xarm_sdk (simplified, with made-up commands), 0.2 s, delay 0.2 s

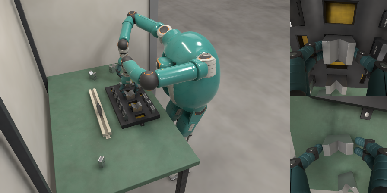R 321 -293 51, 0 -1 -100, 98 20 0, 65, tips 0 -41 146, 12 40 147, -12 40 147. L 369 -48 55, -1 -1 -100, 100 -1 -1, 51, tips 0 34 145, 12 -34 147, -12 -34 147. Base. Camera 689 1041 926, -29 -73 -62, -93 37 -1
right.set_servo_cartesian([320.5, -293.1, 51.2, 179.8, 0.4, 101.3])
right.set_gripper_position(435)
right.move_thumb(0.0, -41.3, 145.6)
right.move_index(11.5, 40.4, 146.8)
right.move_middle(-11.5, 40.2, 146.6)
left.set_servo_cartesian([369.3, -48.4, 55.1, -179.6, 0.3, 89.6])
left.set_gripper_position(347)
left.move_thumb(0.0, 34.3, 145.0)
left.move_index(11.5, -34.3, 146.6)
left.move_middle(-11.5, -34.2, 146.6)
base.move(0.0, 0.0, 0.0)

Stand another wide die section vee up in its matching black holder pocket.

right.set_servo_cartesian([320.1, -294.0, 48.3, 179.8, 0.5, 101.3])
right.set_gripper_position(271)
right.move_thumb(0.0, -36.5, 145.7)
right.move_index(11.5, 31.5, 146.8)
right.move_middle(-11.5, 31.4, 146.6)
left.set_servo_cartesian([368.6, -48.4, 56.2, -179.6, 0.3, 89.6])
left.set_gripper_position(392)
left.move_thumb(0.0, 38.2, 145.1)
left.move_index(11.5, -37.9, 146.8)
left.move_middle(-11.5, -37.9, 146.8)
base.move(-0.1, 0.1, 0.0)
